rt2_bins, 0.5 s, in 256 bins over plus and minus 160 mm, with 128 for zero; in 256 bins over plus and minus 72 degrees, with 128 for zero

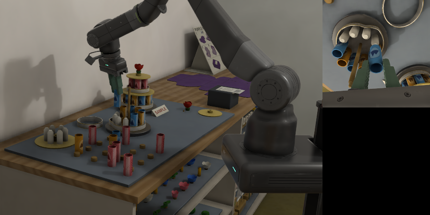R 501 -443 153, -18 -14 -97, 59 -81 0, 24. Base. Camera 524 1281 595, -11 -95 -28, -99 9 5

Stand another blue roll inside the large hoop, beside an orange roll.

0 128 129 90 128 128 128 207 128 128 128
